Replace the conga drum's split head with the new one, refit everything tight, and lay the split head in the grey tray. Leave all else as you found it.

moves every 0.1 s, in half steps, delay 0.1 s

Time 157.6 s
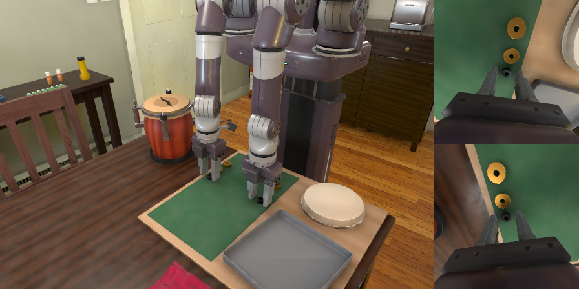C531 R493642446500600500576500435039e500520470 L528642415500600500575501434039e536516423

R481392522500486500500 L503400497500502500500
R477372528500480500500 L493384503500508500500
R477362537500476500500 L473378514500524500500
R473362547503474501500 L455384527501548497500
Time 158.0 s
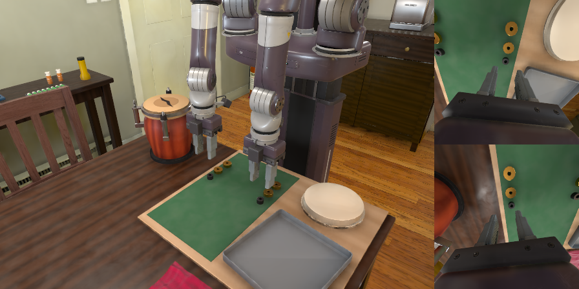C531 R490622449500600499582500442039e499501476 L528623414499600500574501433039e540498426

R467372563503474501500 L435396536501572497500
R460384582502474499500 L418412546502590499500
R454412602502474499500 L402428555501602502500
R447450620503474501500 L390442563501606502500
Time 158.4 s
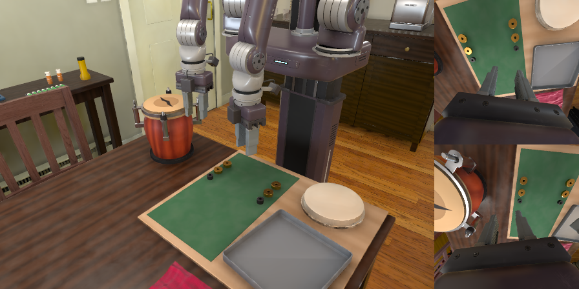C531 R483596461500600499591500458039e498477493 L516602420500600500536500407039e540482439

R444478628503474501500 L384454569502606499500
R444492628503474501500 L379466576502604499500
R444498624503474501500 L377476582503606501500
R442500620503474503500 L377484588501606502500
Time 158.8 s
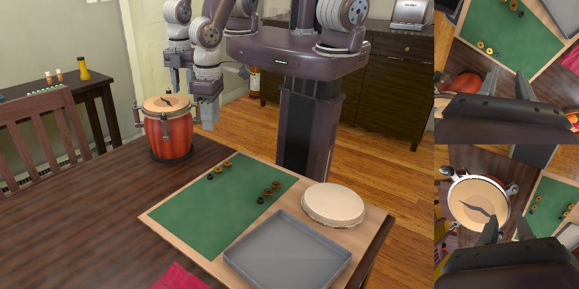C531 R472589486501600499597499476039e492469510 L492592434501600500463500407039e532480451

R443500613503474503500 L381490591502606504500
R445500606503474503500 L386494593503606503500
R454506582503476503500 L406500584503596501500
R467514550503480501500 L434506567501578502500
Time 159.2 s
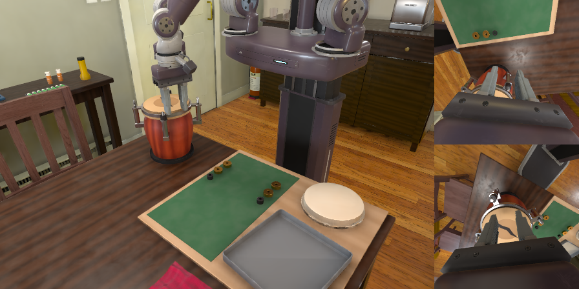C531 R461589509500600499600500495039e485467523 L467589452501600500410501457039e520488461

R481514522503488501500 L462508543502552504500
R494506507 L485504520502524504500
hold
R504498500
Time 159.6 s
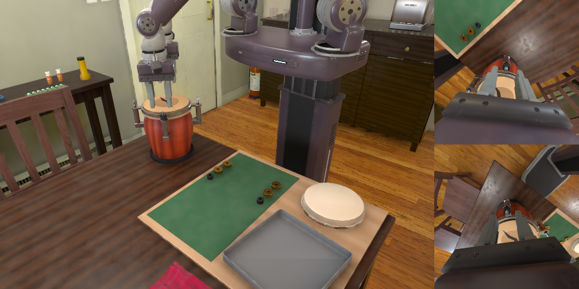C531 R456592515500600499600500504039e481469526 L458590462501600500400501496039e515495467

hold
R503506501 L503504501
R502518499 L505516502
R502530499 L505530502
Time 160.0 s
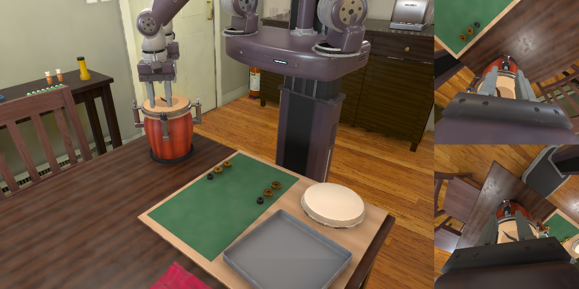C531 R456592516500600500600500504039e481470525 L458591462500600500400500496039e515495467

R504540498 L504540500
R502540499501498502500 L504540498
R503530501 L504530500
R503516501 L503516501
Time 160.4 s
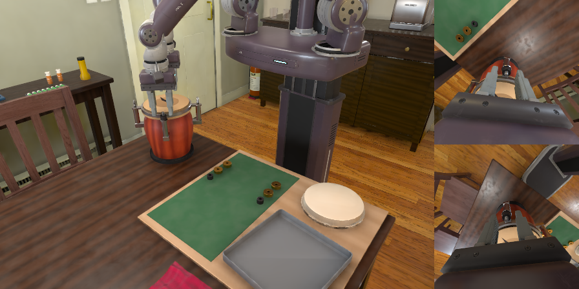C531 R456600515500600500600500504039e475476523 L458598462500600500400500496039e513499467

hold
hold
hold
R504498498500500500475 L504498498500500500475
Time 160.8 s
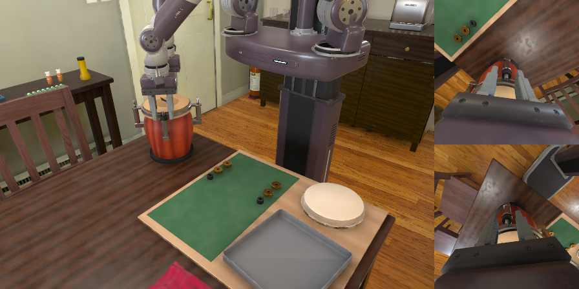C531 R456602515500600500600500505039e474477522 L458601463500600500400500496039e512501467

hold
hold
R503498501
R503492501 L503494501
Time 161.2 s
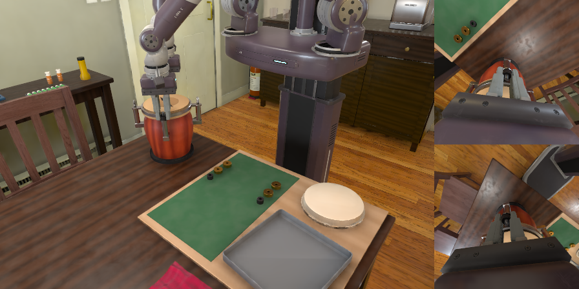C531 R456602515500600500600500505019e474477522 L458601462500600500400500496019e512501467

R503484501500500500494 L503484501500500500494
R503470501 L503470501
R504458500 L502456499
R509450487500504500500 L517452484500490500500
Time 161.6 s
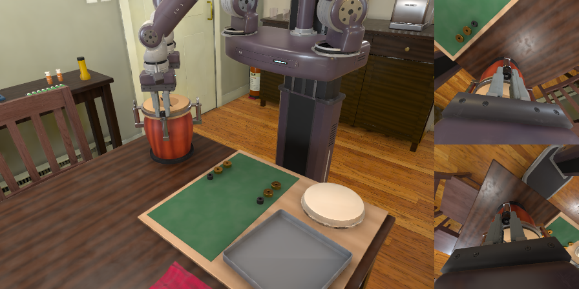C531 R456598516500600500600500505019e476475523 L458597462500600500400500496019e513499467

R520448467500510500500 L539458456500472500500
R531458438500516500500 L568470428500452500500
R542478409499520498500 L592486408500434500500
R549494388499524498500 L606500400499422498500
